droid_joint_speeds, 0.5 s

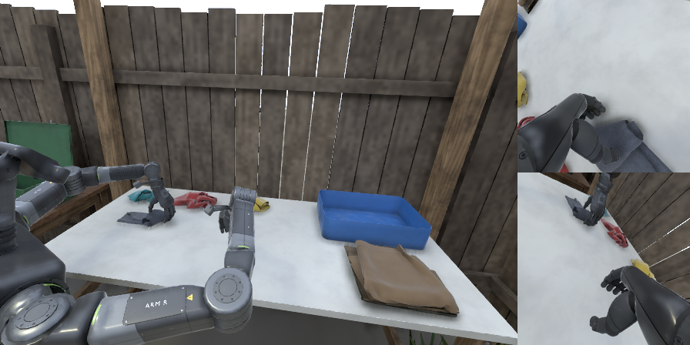R joints 108 50 -78 84 107 -72 -25, 594 -217 113, 0 0 -100, 51 86 0, 58, tips 15 10 124, 21 83 125, 4 83 125, -13 83 122, -28 86 109. L joints 114 34 -98 70 107 -82 -40, 604 209 44, -10 40 -91, -22 88 42, 73, tips 15 -3 125, 21 -91 126, 4 -91 126, -13 -91 121, -27 -93 108. Torso joints 141. Base. Camera 18 -696 641, 80 49 -35, 53 -84 4

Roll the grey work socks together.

[0.00, 0.00, 0.00, 0.00, 0.00, 0.00, 0.00, 0.39, 0.000, 0.000, 0.000, 0.000, 0.000, 0.000, 0.000, 0.000, 0.000, 0.000, 0.000, 0.000, 0.000, 0.000, 0.000, -0.04, 0.04, 0.00, 0.04, -0.02, 0.06, 0.06, 0.24, 0.000, 0.000, 0.000, 0.000, 0.000, 0.000, 0.000, 0.000, 0.000, 0.000, 0.000, 0.000, 0.000, 0.000, 0.000, 0.000, 0.000, 0.000, 0.000]
